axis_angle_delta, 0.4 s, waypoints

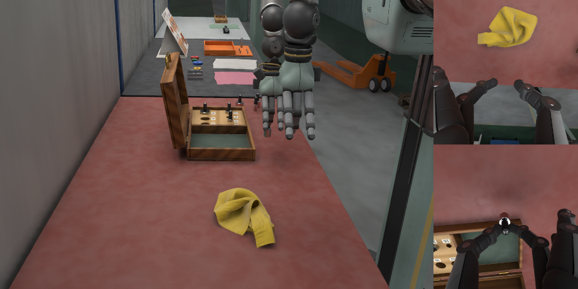R 441 36 126, 0 6 -100, -1 100 6, 8, tips 0 -14 144, 23 90 139, 0 11 146, -23 88 140. L 450 420 258, 0 0 -100, 0 -100 0, 28, tips 0 24 145, 23 -101 131, 0 -22 147, -23 -101 131. Base. Camera 654 1370 611, -3 -92 -40, -100 2 2

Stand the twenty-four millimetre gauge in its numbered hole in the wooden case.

right position: 3.4 -8.9 2.3; rotation: -0.01 0.00 1.00 13.9; gripper: 0.0; thumb: 0.0 1.3 -0.6; index: 0.0 -0.5 0.3; middle: 0.0 -2.2 -1.1; ring: 0.0 -0.4 0.3
left position: 0.0 0.0 0.0; rotation: 0.98 -0.15 0.11 0.1; gripper: 2.8; thumb: 0.0 0.0 0.0; index: 0.0 -0.2 -0.2; middle: 0.0 0.0 0.0; ring: 0.0 -0.2 -0.2
base: 0.0 0.0 0.0
